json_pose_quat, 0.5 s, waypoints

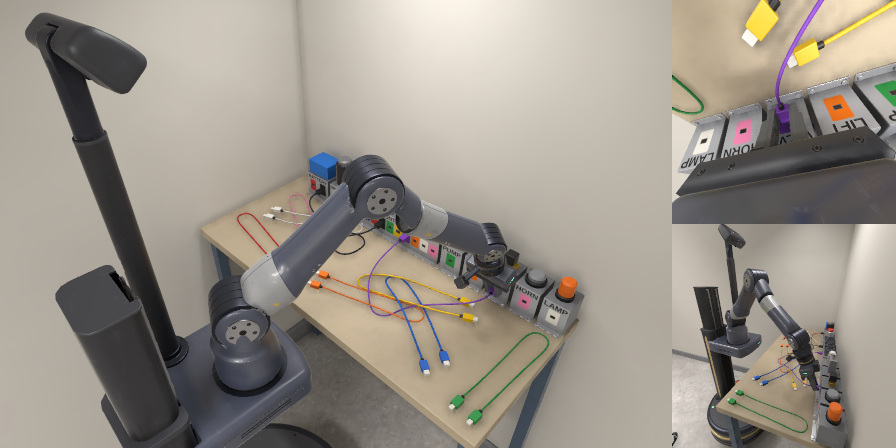R 650 -227 52, 40 2 -92, -5 100 0, 17. Base. Camera -222 -646 939, 51 61 -60, 75 -66 -3
{"arm": {"position": [0.650, -0.227, 0.052], "rotation": [0.203, -0.023, 0.979, 0.003], "gripper": 0.017}, "base": [0.000, 0.000, 0.000]}

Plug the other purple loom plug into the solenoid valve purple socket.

{"arm": {"position": [0.658, -0.226, 0.052], "rotation": [0.207, -0.023, 0.978, 0.006], "gripper": 0.000}}
